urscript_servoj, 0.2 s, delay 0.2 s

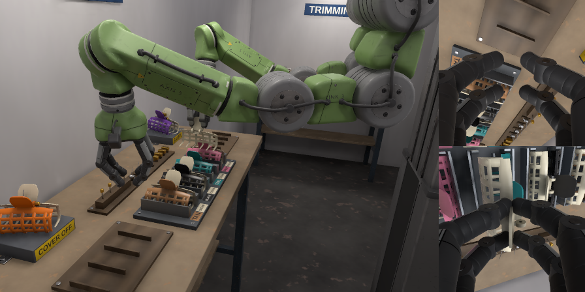R joints -7 -4 63 60 137 154 41, 514 -60 1027, -1 34 -94, -1 94 34, 0, tips 18 -6 146, 18 7 146, -18 6 146, -18 -7 146. L joints 20 2 71 39 127 153 -59, 529 320 1021, 0 -18 -98, 93 35 -6, 15, tips 19 15 146, 18 -16 147, -18 -16 147, -18 16 147. Torso joints 788. Base. Camera 190 898 1333, 24 -90 -35, -96 -27 4
servoj([-0.1182, -0.0724, 1.0991, 1.0463, 2.3900, 2.6793, 0.7167]) # right
rq_move(255) # right
set_thumb([0.018, -0.006, 0.146]) # right
set_index([0.018, 0.007, 0.146]) # right
set_middle([-0.018, 0.006, 0.146]) # right
set_ring([-0.018, -0.007, 0.146]) # right
servoj([0.3565, 0.0373, 1.2375, 0.6747, 2.2121, 2.6634, -1.0318]) # left
rq_move(225) # left
set_thumb([0.019, 0.015, 0.146]) # left
set_index([0.018, -0.016, 0.147]) # left
set_middle([-0.018, -0.016, 0.147]) # left
set_ring([-0.018, 0.016, 0.147]) # left
set_torso([0.788])
set_base([0.000, 0.000, 0.0000])

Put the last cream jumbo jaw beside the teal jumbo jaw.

servoj([-0.1198, -0.0646, 1.0393, 1.0820, 2.4330, 2.6303, 0.7544]) # right
set_thumb([0.018, 0.010, 0.137]) # right
set_index([0.018, -0.017, 0.133]) # right
set_middle([-0.018, -0.018, 0.132]) # right
set_ring([-0.018, 0.015, 0.134]) # right
servoj([0.3568, 0.0340, 1.2372, 0.6804, 2.2140, 2.6617, -1.0305]) # left
set_thumb([0.019, 0.016, 0.146]) # left
set_base([0.000, 0.000, -0.0001])
